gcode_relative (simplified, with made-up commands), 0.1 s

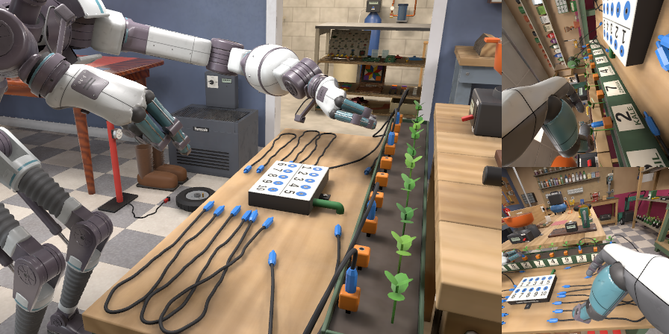R 703 -294 195, 17 62 -77, 97 -25 1, 50, tips 22 10 154, 21 106 154, 9 55 93. L 993 141 133, 94 -1 -35, -7 98 -21, 17, tips 23 -32 133, 25 -84 136, 9 -55 88. Base. Camera 1084 -857 409, -35 86 -37, 93 37 0

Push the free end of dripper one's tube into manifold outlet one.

T1 G91 G1 X0.0 Y0.0 Z0.0 A0.0 B0.0 C0.0 S50.4
T2 G91 G1 X-2.2 Y0.0 Z0.5 A0.0 B0.0 C0.0 S15.8
